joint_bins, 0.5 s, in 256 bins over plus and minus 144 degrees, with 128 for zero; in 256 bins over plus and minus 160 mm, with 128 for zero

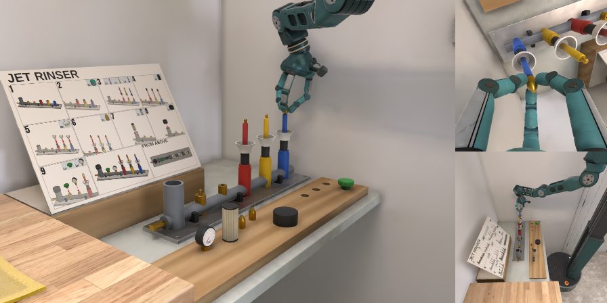R joints 7 57 32 -24 -96 -74, 637 -80 202, 11 24 -96, 40 88 26, 15, tips 0 -15 153, 14 8 152, -14 8 152. Torso joints 830. Base. Camera -339 673 382, 84 -48 -25, -50 -87 0

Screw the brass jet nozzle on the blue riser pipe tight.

128 129 126 133 120 152 14 128 143 119 110 117 114 146 118 115 128 128 128 128
